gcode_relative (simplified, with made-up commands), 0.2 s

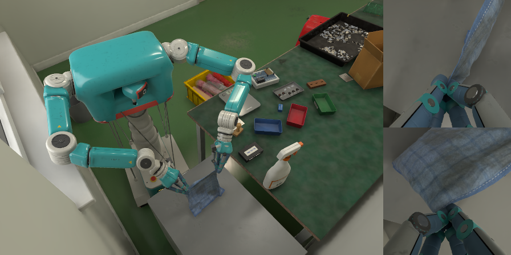R 600 55 828, 52 49 -70, 68 25 68, 0, tips 0 -2 123, 6 0 128, 0 4 127, -7 0 128. L 572 217 827, 51 -45 -73, -34 -89 31, 0, tips 0 4 124, 8 0 128, 0 -6 128, -5 0 127. Camera 1002 -49 1756, -58 22 -79, 41 91 -5

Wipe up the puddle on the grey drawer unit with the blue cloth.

G4 P0
